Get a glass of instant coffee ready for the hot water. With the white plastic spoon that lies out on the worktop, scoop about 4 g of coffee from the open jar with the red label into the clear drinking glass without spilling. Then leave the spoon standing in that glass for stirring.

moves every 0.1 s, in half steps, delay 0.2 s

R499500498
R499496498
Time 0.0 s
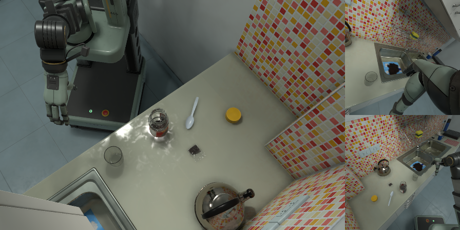C568 R423705339500600500486500401096t515488623i521606624m504606625r487607622e418671384

R499486498e500486500
R497470500e500472500
R497452500e500452500
R497438500e500438500
R499426498e502428499
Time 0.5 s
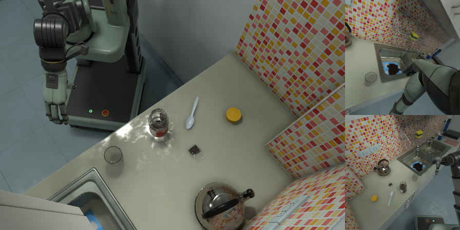C568 R423702339500600500486500401096t515488623i521606624m504606625r487607622e418667384

R499426498e502428499
R499430498e502432499
R499436498e497436500
R499438498e500438500
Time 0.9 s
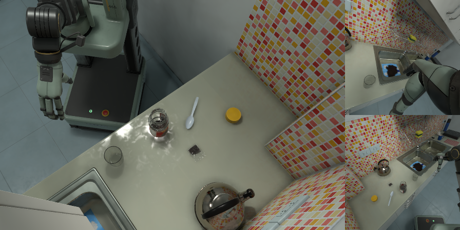C568 R423692339500600500486500401096t515488623i521606624m504606625r487607622e418659384

R497438500e500438500
R497436500e500436500
R497436500e500436500
R499436498e500436500
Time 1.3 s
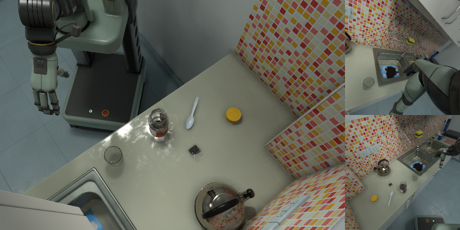C568 R423682339500600500486500401096t515488623i521606624m504606625r487607622e418650384

R499440498e500440500
R499452498e500452500
R499468498
hold
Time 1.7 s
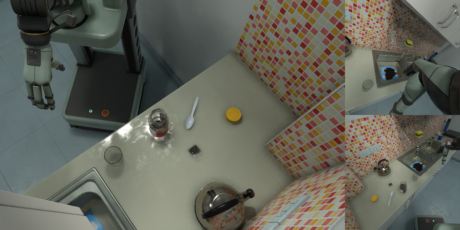C568 R423673339500600500486500401096t515488623i521606624m504606625r487607622e418640384

hold
hold
hold
hold
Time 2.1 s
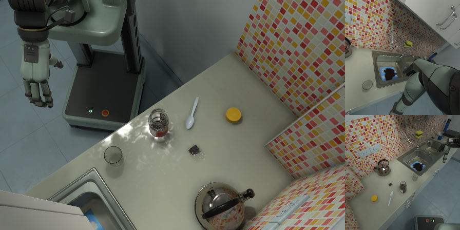C568 R423670339500600500486500401096t515488623i521606624m504606625r487607622e418636384

hold
Ri499500500m500490500r500497501
Ri497500500m500466493r500476499
Ri495500500m501445471r501442481
Ri495500500m502450457r502439455
Rm502471461r503460449
